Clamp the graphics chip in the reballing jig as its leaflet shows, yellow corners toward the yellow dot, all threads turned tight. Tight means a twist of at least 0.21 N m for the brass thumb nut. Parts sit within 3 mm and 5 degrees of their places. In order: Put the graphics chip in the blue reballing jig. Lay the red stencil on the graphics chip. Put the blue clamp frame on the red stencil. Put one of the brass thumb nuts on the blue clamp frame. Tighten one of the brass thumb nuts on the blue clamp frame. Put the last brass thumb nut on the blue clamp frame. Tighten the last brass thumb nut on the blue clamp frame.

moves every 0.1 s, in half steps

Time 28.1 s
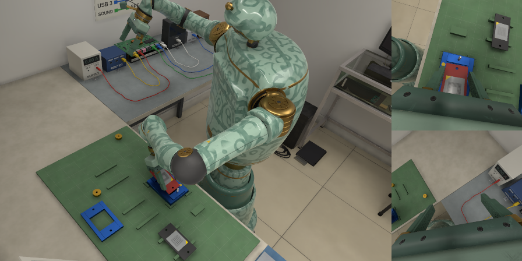C543 R450662542454586480461500592110e510652605 L507723415537585464431499427055e515648376

L500504498495500495500
hold
hold
hold
hold
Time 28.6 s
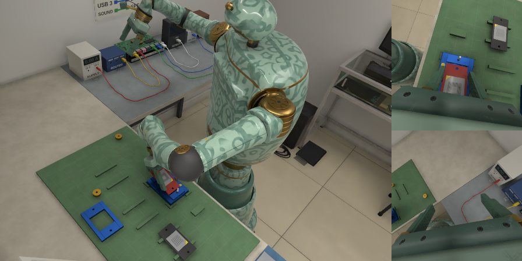C543 R450662542454586480461500592110e510652605 L507724415539584462431499427055e514648377

hold
hold
L502496500496500497500
L502492498495502495500
L502496500495502495500
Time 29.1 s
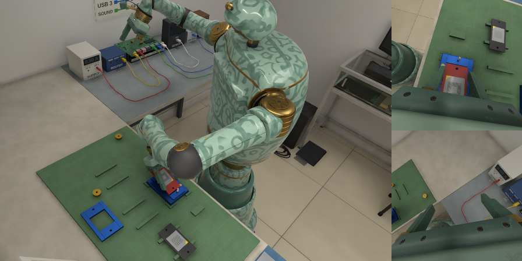C543 R450662542454586480461500592110e510652605 L508723415541582460431499428055e513648378

L502502500497502495500
hold
hold
L500500500
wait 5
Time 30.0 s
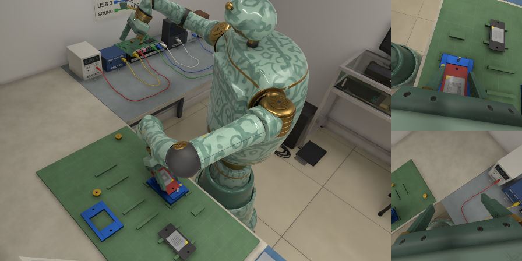C543 R450662542454586480461500592110e510652605 L508723415542581459430500428055e512648379

L502508500
L502516500
hold
hold
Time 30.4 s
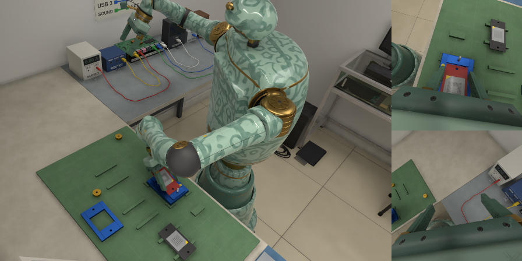C543 R450662542454586480461500592110e510651605 L508724415542580458430499428055e512648380

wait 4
L500506500
L500500500
L500494500
L500490500
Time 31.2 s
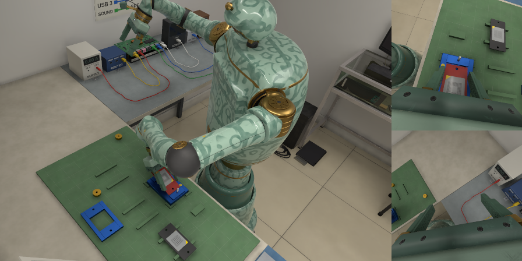C543 R450662542454586480461500592110e510652605 L507724415542581458430499428055e512648380

L502492500
hold
hold
hold
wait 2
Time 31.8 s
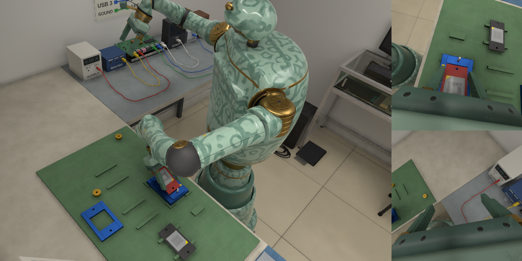C543 R450662542454586480461500592110e510651605 L508723415542581459430500428055e512647380

L500498498496498497500
L500498498493498493500
L502498500493500493500e491504517
L502500500493500495500
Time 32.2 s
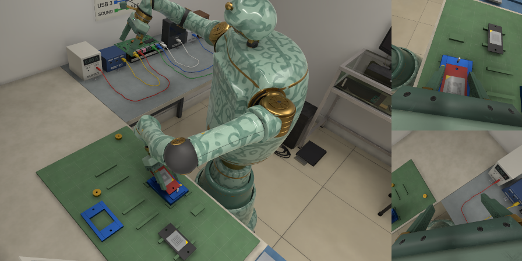C543 R450662542454586480461500592110e510651605 L508723415546577456431500428055e511647382

hold
hold
hold
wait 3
L500508500
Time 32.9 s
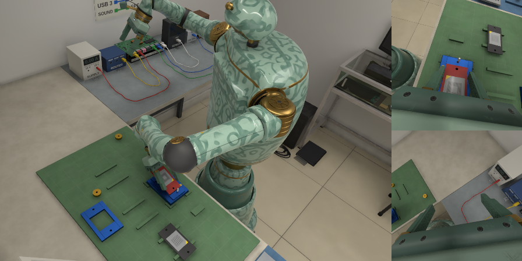C543 R450662542454586480461500592110e510651605 L508723415546576455431499428055e510647383

L502516500
L502512500
hold
hold
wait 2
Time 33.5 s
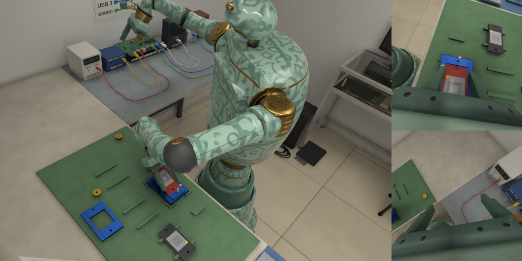C543 R450662542454586480461500592110e510651605 L508724415547576454431499428055e510649383

hold
L502502500
L502496500
L502490500
L500486500
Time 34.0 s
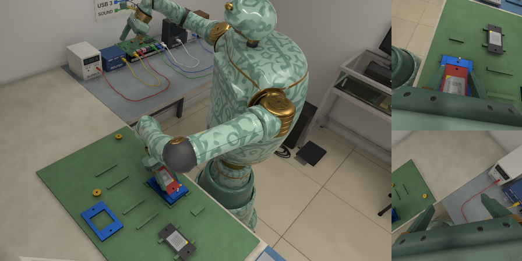C543 R450662542454586480461500592110e510652605 L508723415546576455431499428055e510648383

L500490500
L500496500500500498500
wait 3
L502500500
hold
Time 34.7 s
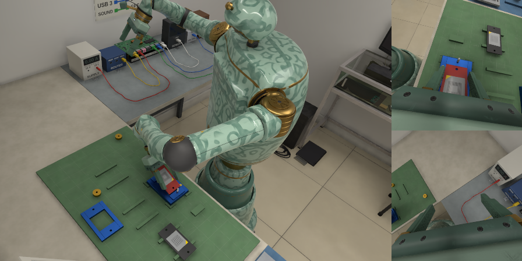C543 R450662542454586480461500592110e510651605 L508722415547576455431500428055e510647383

L504500501
hold
hold
hold
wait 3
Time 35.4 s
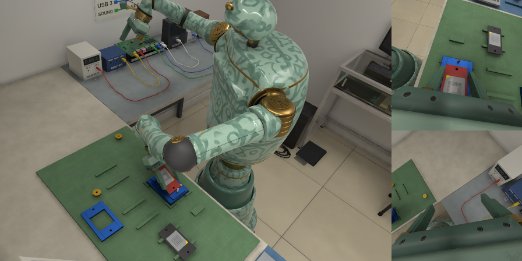C543 R450662542454586480461500592110e510651605 L508722415547576455431500428055e510647383

L500498500496500497500
L498498500491500492500
L498498502490502490500
L500498502490502490500
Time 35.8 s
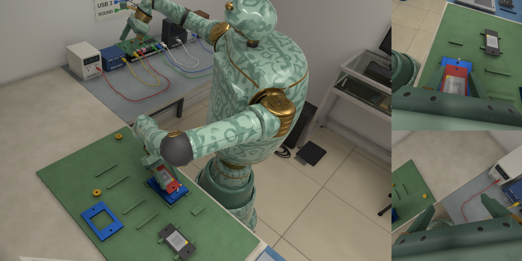C543 R450662542454586480461500592110e510651605 L508722415551570450430500428055e508646387

L500498502493502493500
L500500500494502497500
hold
hold
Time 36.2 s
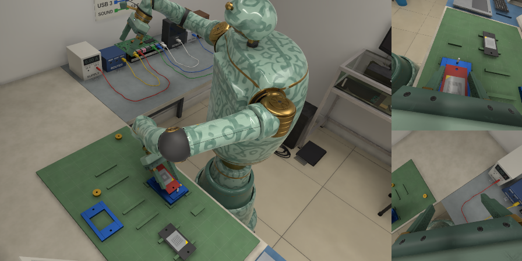C543 R450662542454586480461500592110e510651605 L507722415552567447430499429055e506646390

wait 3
L500498502498500498500
L500496502497498495500
L500500502497498495500
L500502500496500497500
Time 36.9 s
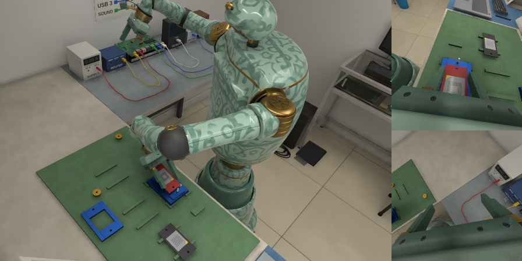C543 R450662542454586480461500592110e510651605 L507722416554565447431499428055e505646392

hold
L500500500
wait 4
L500500500
hold
hold
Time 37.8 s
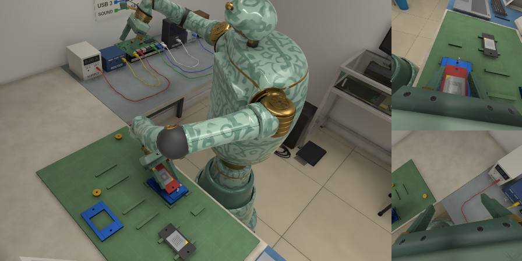C543 R450662542454586480461500592110e510651605 L507722416554564446430499428055e505646393

hold
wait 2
L500508500
L502516500
L502512500
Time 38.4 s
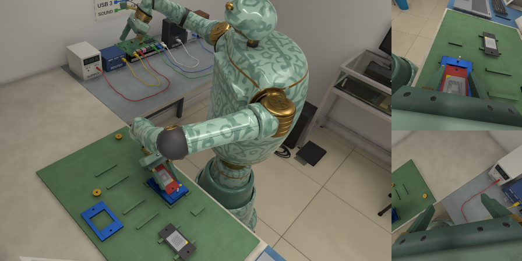C543 R450662542454586480461500592110e510651605 L507723416555564446430499428055e505648393

hold
hold
L502506498502500500514
hold
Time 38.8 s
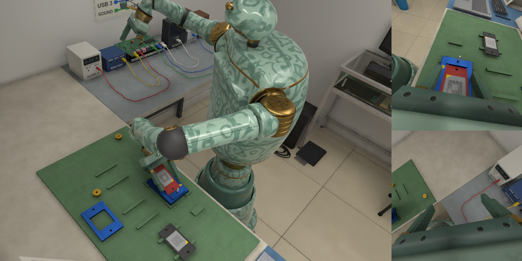C543 R450662542454586480461500592110e510652605 L507724416555564446430499428069e505648394

hold
hold
hold
hold
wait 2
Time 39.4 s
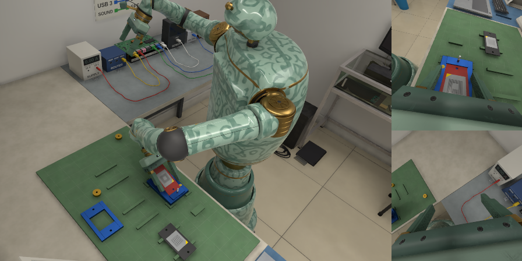C543 R450662542454586480461500592110e510651605 L507724415555564446430499428069e505648393

hold
hold
L500500502505500505500
L497500504510500512500
L497500506517500517500e520506457
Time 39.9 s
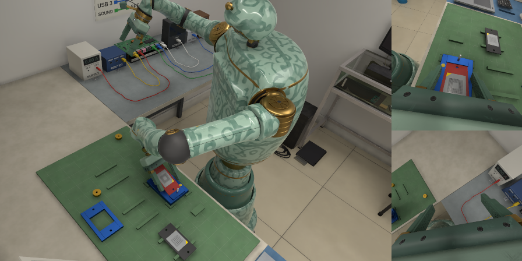C543 R450662542454586480461500592110e510651605 L507724416550570450430499428069e506648391

L495500505522500522500
L495500505524500525500
L495498507524500525500
L492496509524498525500
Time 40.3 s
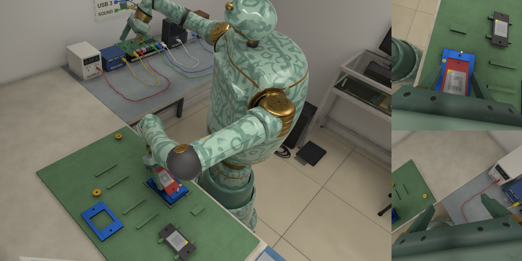C543 R450662542454586480461500592110e510652605 L505724417536586464430499428069e513650379

L492496509524498525500
L493498507526500525500
L493496507526500525500
L493494507522500524500
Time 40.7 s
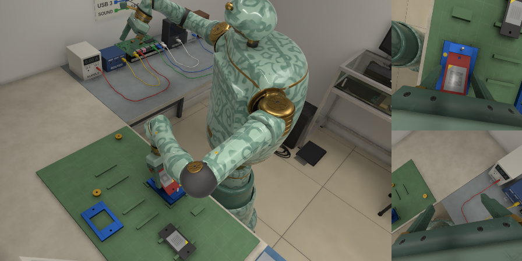C543 R450662542454586480461500592110e510652605 L503723419518596481431499428069e522652368

L495496507521500522500
L497498506517500517500
L497496504510500512500
L498498502505500505500
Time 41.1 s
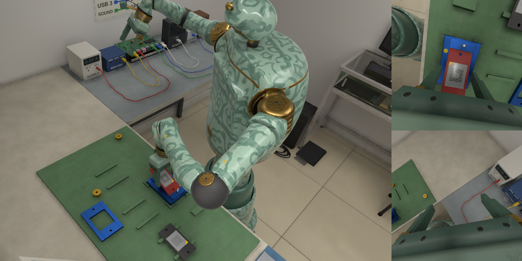C543 R450662542454586480461500592110e510652605 L502723420507599491431498428069e529654362

hold
hold
hold
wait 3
L502498500500500500460
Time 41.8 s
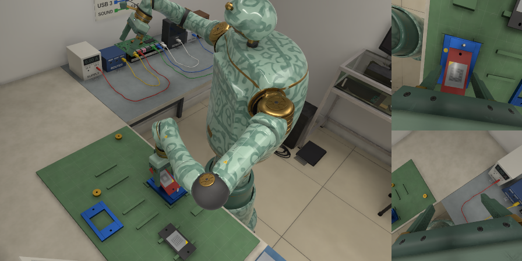C543 R450662542454586480461500592110e510652605 L502723420507599491431499428069e529655362

L502498500500500500460
L500500500500500500460
L500500500500500500490
L500500500500500500490
L500500500500500500490
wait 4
L500492500494500497500
